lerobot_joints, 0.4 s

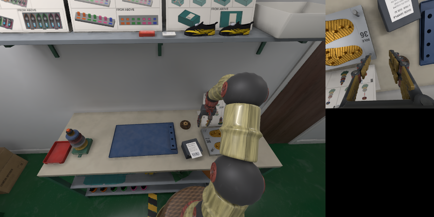R joints 31 19 27 89 0 43 -8, 535 -304 175, 1 0 -100, 39 92 0, 52. Torso joints 257. Base. Camera 55 165 950, 67 -21 -72, -30 -95 0
{"j1.pos": 31.2, "j2.pos": 19.4, "j3.pos": 27.0, "j4.pos": 89.4, "j5.pos": 0.1, "j6.pos": 43.5, "j7.pos": -8.1, "grip.pos": 39, "t1.pos": 256.6, "forward.pos": 0.0, "left.pos": 0.0, "turn_left.pos": 0.0}

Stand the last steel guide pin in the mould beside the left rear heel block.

{"j1.pos": 30.5, "j2.pos": 17.9, "j3.pos": 26.4, "j4.pos": 90.1, "j5.pos": 0.3, "j6.pos": 45.5, "j7.pos": -7.6, "grip.pos": 46, "t1.pos": 256.5, "forward.pos": 0.2, "left.pos": 0.1, "turn_left.pos": 0.0}
